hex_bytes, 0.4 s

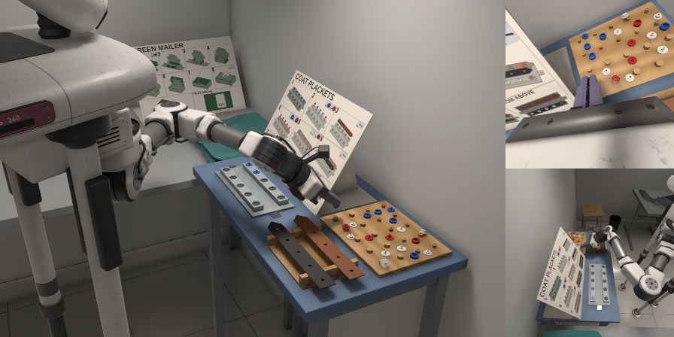R 192 671 1128, 71 67 22, 26 4 -96, 3. Camera 741, 0 46 89, 100 1 0

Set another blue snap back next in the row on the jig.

6575716447784A99F9FFF
